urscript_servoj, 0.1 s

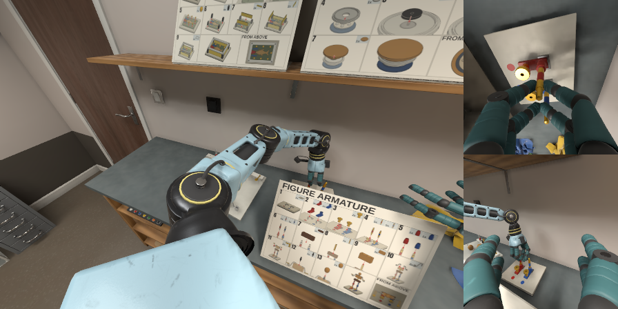R joints 68 -1 -54 42 -54 45 -167, 643 164 337, 21 98 -8, 98 -21 0, 112, tips 19 -66 131, 19 66 131, -19 66 131, -19 -66 131. L joints 81 48 -99 42 -67 69 30, 596 427 106, 14 -24 -96, 76 65 -5, 5, tips 18 9 131, 19 -12 132, -19 -6 130, -19 5 130. Torso joints 802. Base. Head 72 38. Camera 81 85 655, 23 75 -62, 95 -30 0
servoj([1.1908, -0.0253, -0.9338, 0.7370, -0.9466, 0.7850, -2.9146]) # right
rq_move(0) # right
set_thumb([0.019, -0.066, 0.131]) # right
set_index([0.019, 0.066, 0.131]) # right
set_middle([-0.019, 0.066, 0.131]) # right
set_ring([-0.019, -0.066, 0.131]) # right
servoj([1.4174, 0.8314, -1.7298, 0.7376, -1.1653, 1.2057, 0.5297]) # left
rq_move(244) # left
set_thumb([0.018, 0.009, 0.131]) # left
set_index([0.019, -0.012, 0.132]) # left
set_middle([-0.019, -0.006, 0.130]) # left
set_ring([-0.019, 0.005, 0.130]) # left
set_torso([0.802])
set_base([0.000, 0.000, 0.0000])
set_head([1.2645, 0.6685])

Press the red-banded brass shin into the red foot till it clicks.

servoj([1.1921, -0.0283, -0.9330, 0.7311, -0.9459, 0.7868, -2.9172]) # right
servoj([1.4022, 0.8186, -1.7268, 0.7146, -1.1599, 1.1990, 0.5166]) # left
rq_move(255) # left
set_thumb([0.018, -0.002, 0.126]) # left
set_index([0.019, 0.009, 0.122]) # left
set_middle([-0.019, 0.008, 0.123]) # left
set_ring([-0.019, -0.010, 0.123]) # left
set_base([0.000, 0.000, -0.0001])
